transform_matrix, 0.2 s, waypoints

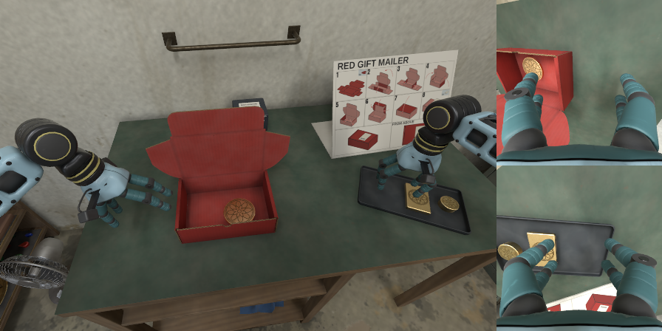R 463 -455 87, 0 1 -100, 40 92 1, 70, tips 18 -43 131, 19 43 131, -19 43 131, -19 -43 131. L 454 187 128, 0 -34 -94, 1 94 -34, 112, tips 19 66 131, 19 -66 131, -19 -66 131, -19 66 131. Base. Camera 131 -12 595, 66 -9 -75, -14 -99 0
right matrix: -0.915 0.403 -0.004 0.463 0.403 0.915 0.007 -0.455 0.006 0.005 -1.000 0.087; gripper: 0.070; thumb: 0.018 -0.043 0.131; index: 0.019 0.043 0.131; middle: -0.019 0.043 0.131; ring: -0.019 -0.043 0.131
left matrix: -1.000 0.010 -0.005 0.454 0.011 0.939 -0.342 0.187 0.001 -0.342 -0.940 0.128; gripper: 0.112; thumb: 0.019 0.066 0.131; index: 0.019 -0.066 0.131; middle: -0.019 -0.066 0.131; ring: -0.019 0.066 0.131
base: 0.000 0.000 0.000

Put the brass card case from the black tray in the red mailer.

right matrix: -0.880 0.475 -0.001 0.458 0.475 0.880 -0.001 -0.528 0.000 -0.002 -1.000 0.078; middle: -0.019 0.042 0.131; ring: -0.019 -0.044 0.131
left matrix: -1.000 0.010 -0.005 0.453 0.011 0.940 -0.342 0.187 0.001 -0.342 -0.940 0.128; index: 0.019 -0.067 0.131
